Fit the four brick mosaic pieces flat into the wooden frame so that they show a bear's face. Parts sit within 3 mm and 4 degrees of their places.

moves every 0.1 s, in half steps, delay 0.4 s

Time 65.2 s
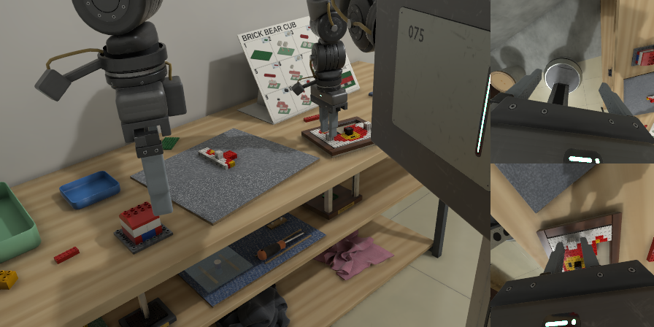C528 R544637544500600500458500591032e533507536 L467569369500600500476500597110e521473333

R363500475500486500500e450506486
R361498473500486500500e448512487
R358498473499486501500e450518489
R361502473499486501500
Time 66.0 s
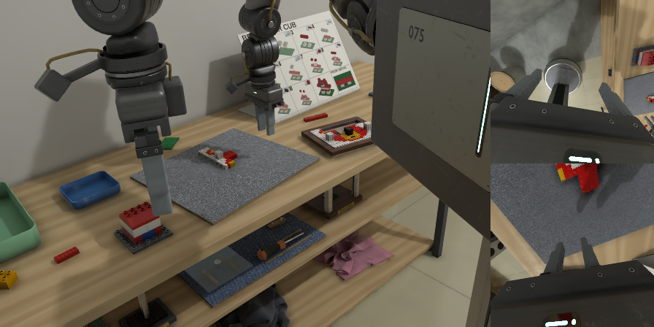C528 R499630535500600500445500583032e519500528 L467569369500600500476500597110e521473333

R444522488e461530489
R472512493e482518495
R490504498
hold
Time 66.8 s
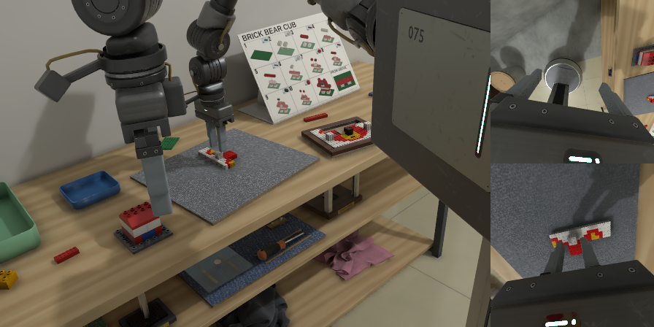C528 R469636529501600500437501578032e502512524 L467569369500600500476500597110e521473333

R500512500
R500524500501498501500
R500532500
R500528500
R500518500
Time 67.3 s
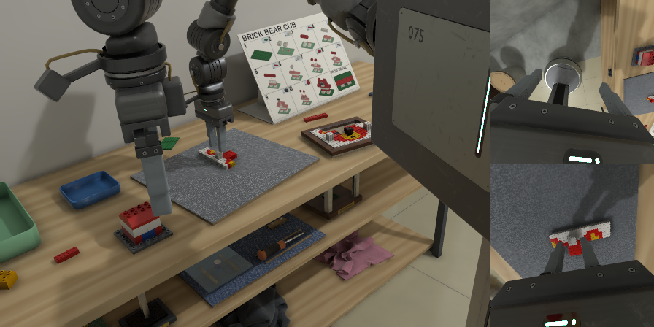C528 R469636529500600500437501578032e502512524 L467569369500600500476500597110e521473333

hold
hold
hold
hold
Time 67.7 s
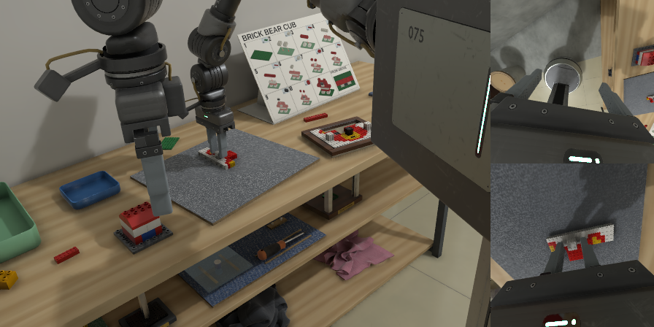C528 R469642529500600500436500577032e501517525 L467569369500600500476500597110e521473333

R501498499500500500468
hold
hold
R500500500
hold
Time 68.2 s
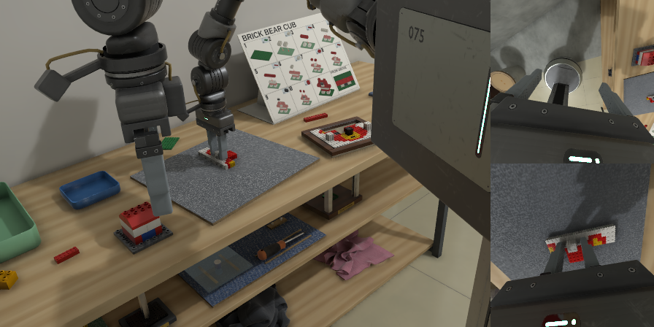C528 R469642529500600500436500577032e500517525 L467569369500600500476500597110e521473333

hold
hold
hold
R500492500
R501478501
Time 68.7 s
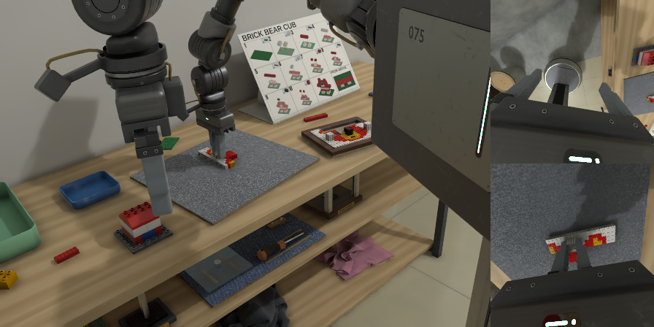C528 R469642529500600500436500577015e501517525 L467569369500600500476500597110e521473333

R508454503500506500500
R521438505500514500500
R551442519500532500500
R584460535499550499500
R616482549499570499500e581468527
R631496555499580499500e578472524
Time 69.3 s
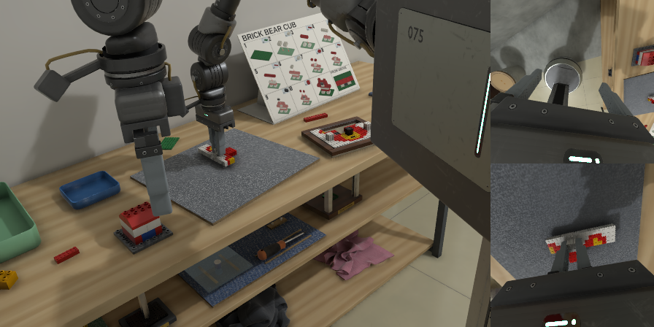C528 R469638530500600500437500578015e502514525 L467569369500600500476500597110e521473333

R641500557501586499500
R642500558501588499500
R645498558501590499500
R647498560500588500500
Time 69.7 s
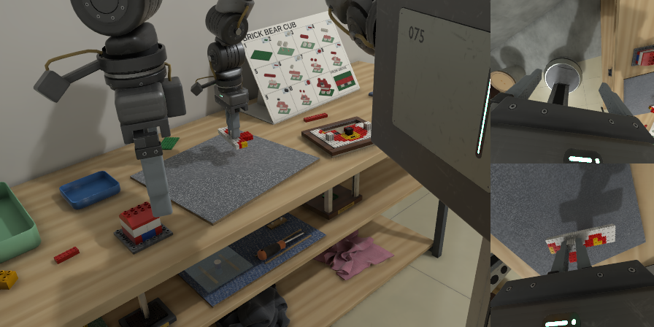C528 R483630536500600500463500593015e515505529 L467569368500600500476500597110e521473333

R647500560500588497500
R644502559500586497500
R640504558500586497500
R634508555501582499500
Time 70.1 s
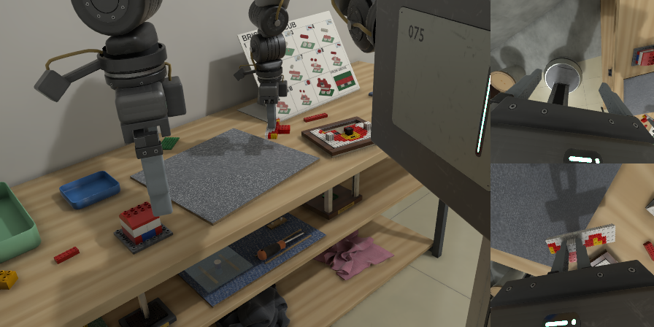C528 R510630547499600500521500598015e529501533 L467569369500600500476500597110e521473333

R609514545501566499500
R579516532501546499500
R543512515500526500500
R519506507
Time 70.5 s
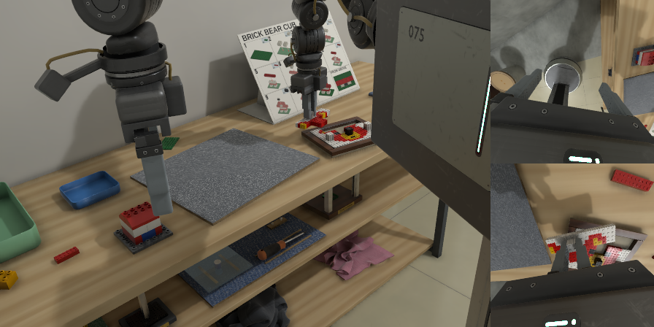C528 R537630559500600500571500570015e541501535 L467569369500600500476500597110e521473333

hold
hold
hold
R500500500
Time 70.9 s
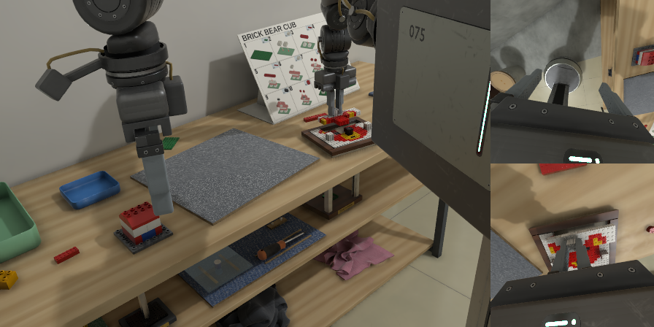C528 R554633566500600500591500541015e548506538 L468569369500600500476500597110e521473333

R500504500
R500508500
R499510499
R500510500
R500510500
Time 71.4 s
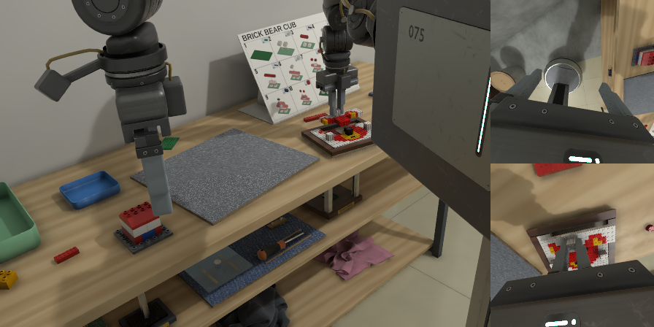C528 R554633566500600500591500541015e548506538 L467569369500600500476500597110e521473333

R500512500
R500512500
R500510500
R500510500
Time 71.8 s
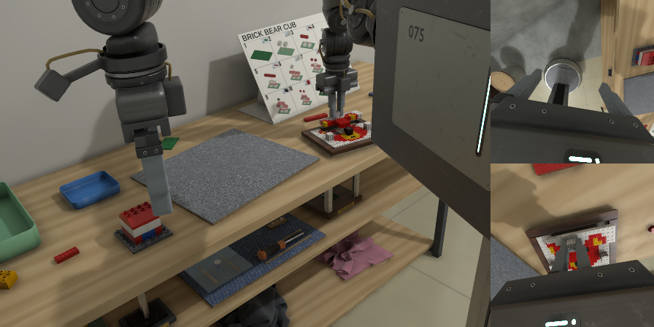C528 R554635566500600500591500541015e548508539 L467569369500600500476500597110e521473333

R501510499
R501510499
R501510499
R499512499
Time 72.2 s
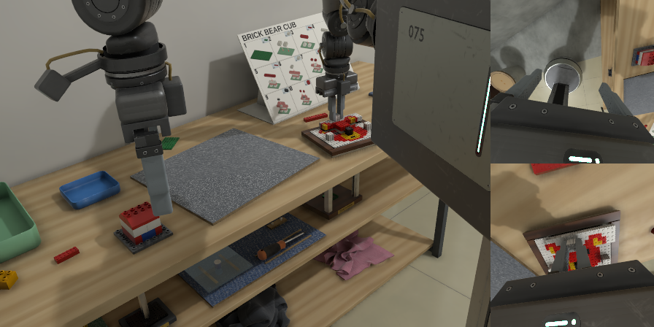C528 R554638566500600500591500541015e547510540 L467569369500600500476500597110e521473333

R499512499
R500512500
R500510500
R500506500
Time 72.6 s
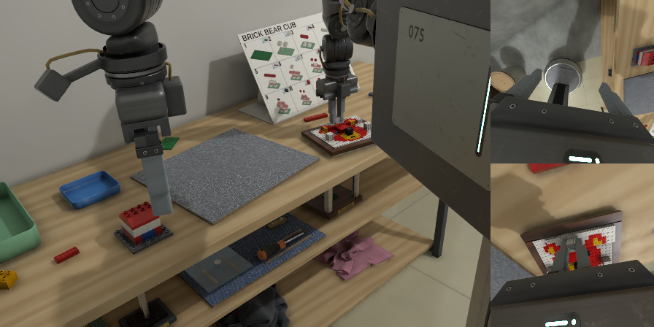C528 R554640566500600500591500541015e547512540 L467569369500600500476500597110e521473333

hold
hold
R500502500500500500517
hold
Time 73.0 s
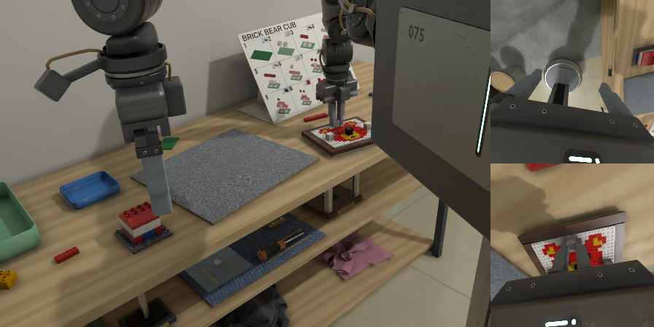C528 R554642566500600500591500541015e547514541 L467569369500600500476500597110e521473333

hold
hold
hold
hold
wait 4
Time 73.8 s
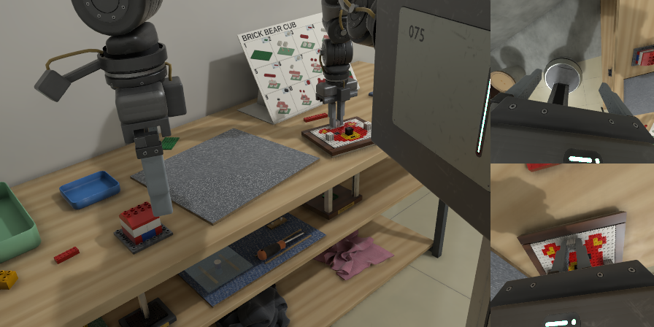C528 R554642566500600500591500541015e547514541 L467569369500600500476500597110e521473333

hold
R500492500500500500528
R500480500
R500450500
R501424499
R501402499
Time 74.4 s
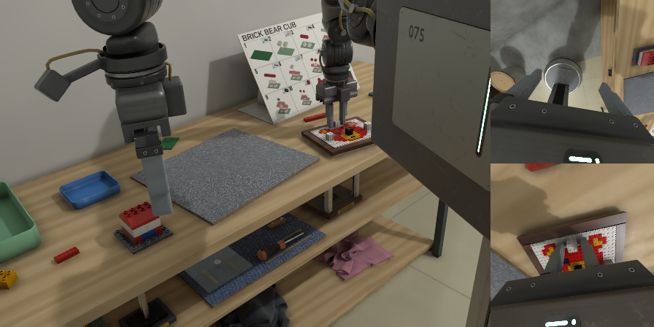C528 R554643566500600500591500541032e547514541 L467569369500600500476500597110e521473333

R500394497
R499396499
R500408500
R500436500
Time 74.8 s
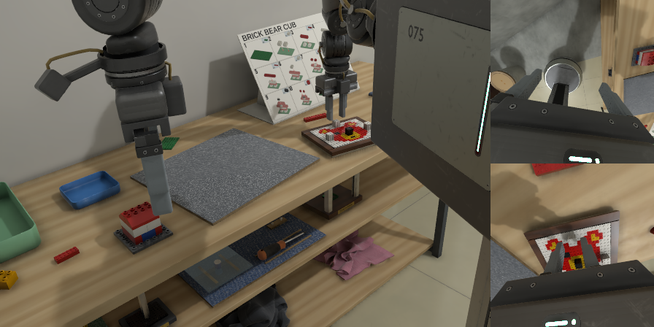C528 R554634566500600500591500541034e548507538 L467569369500600500476500597110e521473333

R500462500
R500486500
hold
R500500500
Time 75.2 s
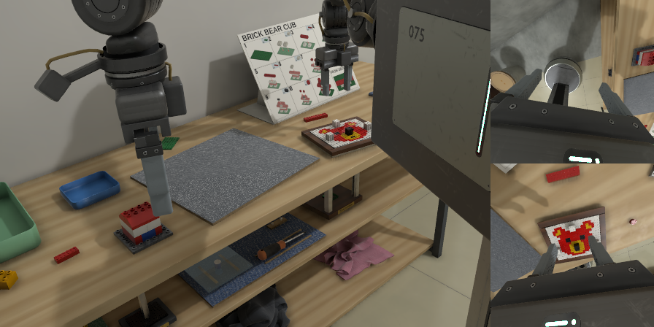C528 R554615566500600501591500541060e549491530 L467569369500600500476500597110e521473333

hold
hold
hold
hold
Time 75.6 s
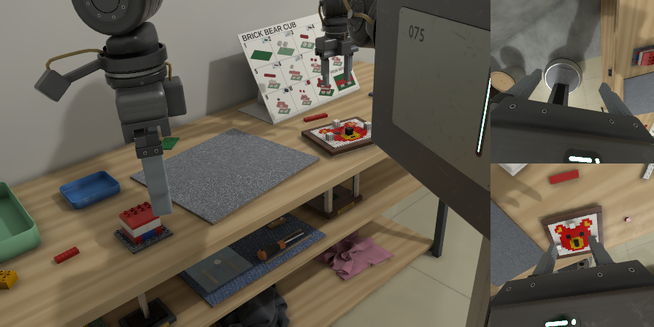C528 R554610566500600500591500541060e549487528 L467569369500600500476500597110e521473333

hold
hold
hold
hold
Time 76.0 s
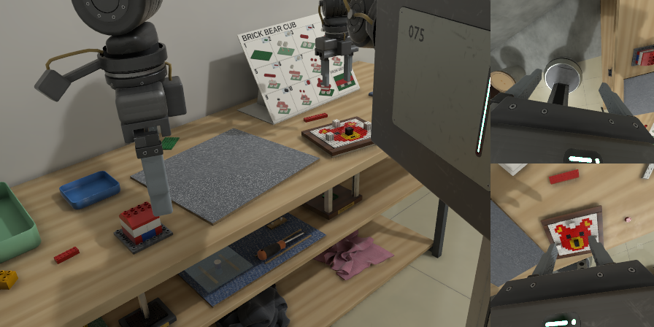C528 R554610566500600500591500541060e549487528 L467569369500600500476500597110e521473333

hold
hold
hold
hold
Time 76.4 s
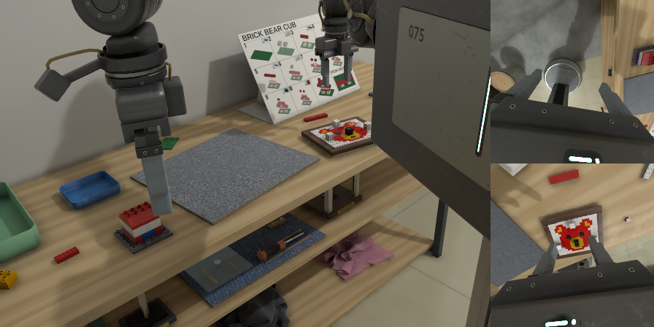C528 R554610566500600500591500541060e549487528 L467569369500600500476500597110e521473333

done
